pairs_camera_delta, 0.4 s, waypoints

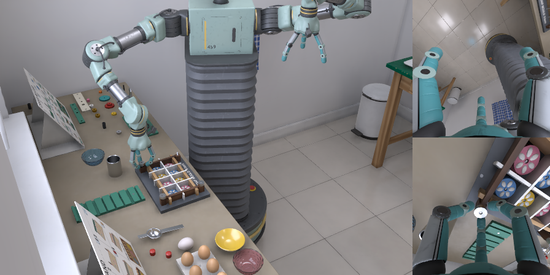R -268 105 1866, 1 83 56, 43 50 -75, 30, tips 0 -23 146, 20 11 146, -20 11 147. L 364 -312 1681, 1 82 57, -93 22 -30, 142, tips 0 82 147, 71 -41 147, -71 -41 147. Base. Camera 1200, -1 -83 -56

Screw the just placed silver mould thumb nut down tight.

R: position x=-1 y=+0 z=+0 rotation rx=-0.2 ry=+3.7 rz=+3.0 grip=-10 thumb thumb_x=+0 thumb_y=+6 thumb_z=+0 index index_x=-4 index_y=-2 index_z=+0 middle middle_x=+5 middle_y=-3 middle_z=+0 | L: position x=+0 y=+0 z=+0 | base forward=+0 left=+0 turn_left=+0.0
